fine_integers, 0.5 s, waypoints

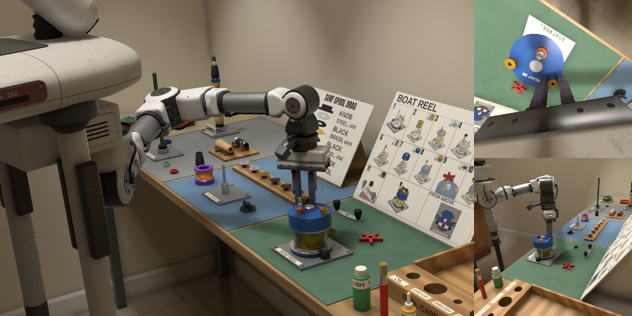R 663 -140 118, -1 0 -100, -45 89 1, 22. Camera -443 -1269 744, 60 74 -31, 76 -65 -8
66263,-14035,11787,7320,-30467,-54,2180

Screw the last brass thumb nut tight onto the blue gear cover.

66304,-13997,11790,22627,-21712,-170,2180
